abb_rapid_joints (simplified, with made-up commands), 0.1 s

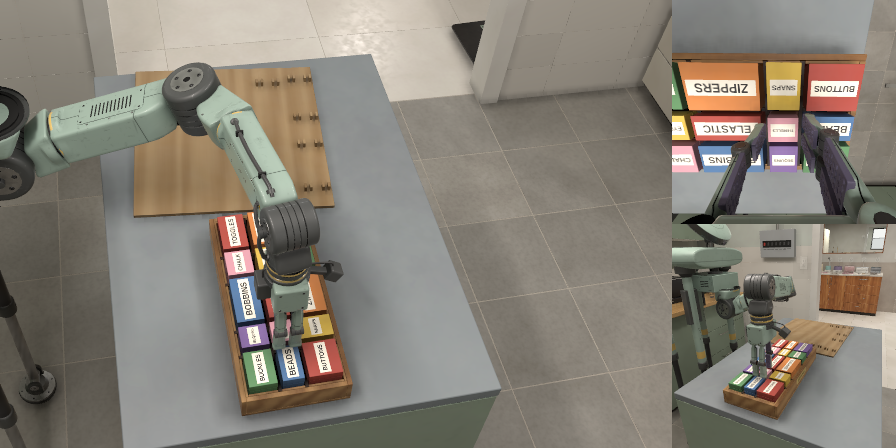R joints 0 110 85 79 -109 -98 99, 649 -383 968, 0 0 -100, 0 -100 0, 46. Torso joints 607. Base. Camera 462 -1129 2136, 21 61 -76, 97 -23 8
MoveAbsJ [0.2,109.8,85.0,79.1,-108.6,-98.1,98.6], v10, fine, tool0;
g_MoveTo 45.6;
Set_torso [607.3];
Set_base [0.0,0.0,0.0];

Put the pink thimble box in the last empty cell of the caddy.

MoveAbsJ [0.3,110.5,84.1,78.5,-109.1,-99.2,98.7], v40, fine, tool0;
g_MoveTo 85.6;
Set_base [0.0,0.1,0.0];
